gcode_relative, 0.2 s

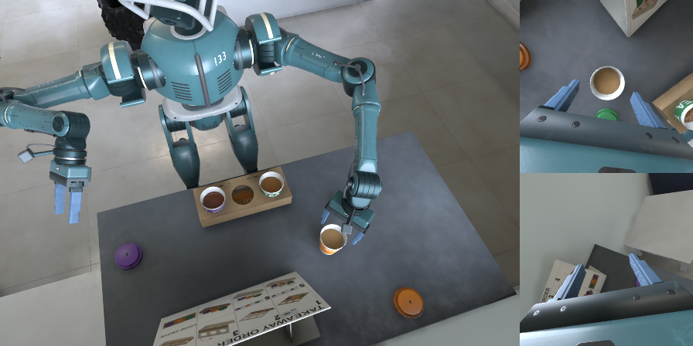R 433 -398 332, 73 -35 -58, -66 -58 -48, 80. L 610 263 152, 12 -16 -98, -81 -58 -1, 92. Base. Camera 873 -51 1080, -47 14 -87, 29 96 0

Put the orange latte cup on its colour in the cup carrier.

T2 G91 G1 X0.9 Y-3.5 Z-31.8
